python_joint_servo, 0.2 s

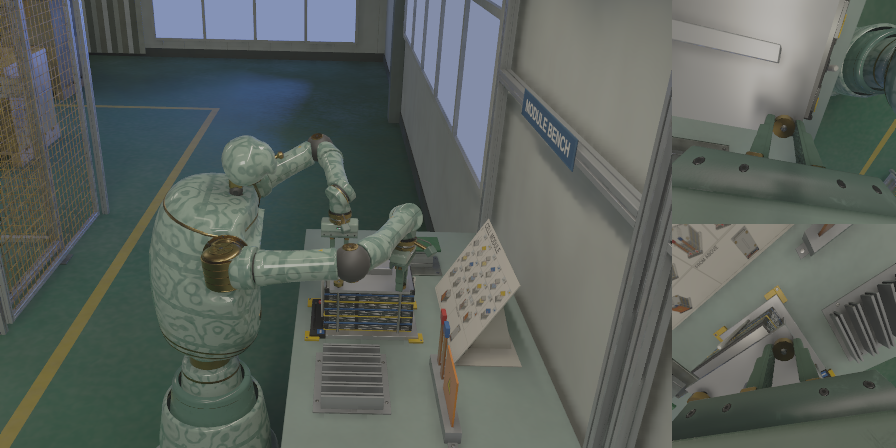R joints 107 11 -92 73 -121 111 49, 566 -37 183, 0 0 -100, -41 -91 0, 27. L joints 123 39 -105 126 -106 94 -39, 395 134 183, 0 -1 -100, -100 8 0, 27. Torso joints 254. Base. Camera 288 -1688 1155, 5 90 -43, 100 -4 2
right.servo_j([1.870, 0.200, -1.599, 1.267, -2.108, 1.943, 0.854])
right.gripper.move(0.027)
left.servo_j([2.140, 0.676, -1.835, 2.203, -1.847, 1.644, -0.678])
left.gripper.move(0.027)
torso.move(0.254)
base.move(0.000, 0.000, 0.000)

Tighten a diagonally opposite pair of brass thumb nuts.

right.servo_j([1.841, 0.205, -1.551, 1.267, -2.171, 1.989, 1.343])
right.gripper.move(0.000)
left.servo_j([2.175, 0.668, -1.868, 2.207, -1.825, 1.619, -1.181])
left.gripper.move(0.000)
